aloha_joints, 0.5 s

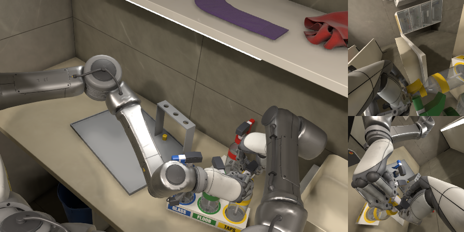R joints 81 68 -66 88 124 -67 -70, 699 -269 256, 25 3 -97, -15 99 -1, 17, tips 15 31 134, 25 64 136, 7 65 135, -11 47 60. L joints 97 6 -101 88 5 -66 40, 660 -279 240, 94 16 -30, -18 98 -6, 11, tips 15 -32 134, 17 -69 135, 7 -49 68, -11 -47 60. Torso joints 717. Base. Camera 29 -606 976, 55 55 -63, 76 -65 10
[1.688, 0.110, -1.764, 1.527, 0.094, -1.161, 0.703, 0.10, 0.015, -0.032, 0.134, 0.017, -0.069, 0.135, 0.007, -0.049, 0.068, -0.011, -0.047, 0.060, 1.407, 1.180, -1.159, 1.528, 2.165, -1.175, -1.220, 0.16, 0.015, 0.031, 0.134, 0.025, 0.064, 0.136, 0.007, 0.065, 0.135, -0.011, 0.047, 0.060, 0.717, 0.000, 0.000, 0.000]

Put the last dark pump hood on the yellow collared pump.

[1.688, 0.109, -1.764, 1.528, 0.094, -1.161, 0.703, 0.20, 0.014, -0.025, 0.134, 0.017, -0.076, 0.135, 0.007, -0.047, 0.078, -0.011, -0.045, 0.069, 1.408, 1.180, -1.159, 1.529, 2.163, -1.174, -1.219, 0.01, 0.018, 0.062, 0.122, 0.023, 0.048, 0.129, 0.006, 0.051, 0.129, -0.011, 0.046, 0.060, 0.717, 0.000, 0.000, 0.000]
